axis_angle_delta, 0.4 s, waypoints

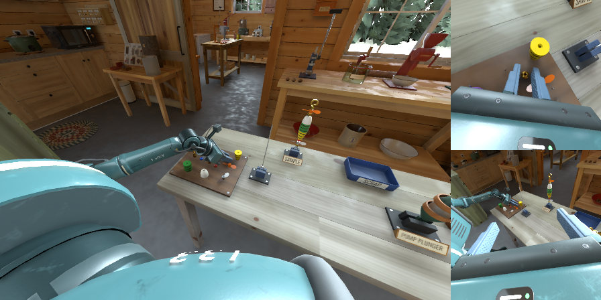R 288 -308 364, 54 79 -28, 83 -56 3, 110. L 520 249 19, 58 -40 -71, -57 -83 0, 22. Base. Head 28 41. Camera 104 40 474, 66 35 -66, 47 -88 0

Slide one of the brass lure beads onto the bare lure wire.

right position: 0.0 0.0 0.0
left position: 0.0 0.0 -0.2; rotation: 0.58 0.44 0.69 0.1; gripper: 0.0
base: 0.0 0.0 0.0
head: -0.1 0.0
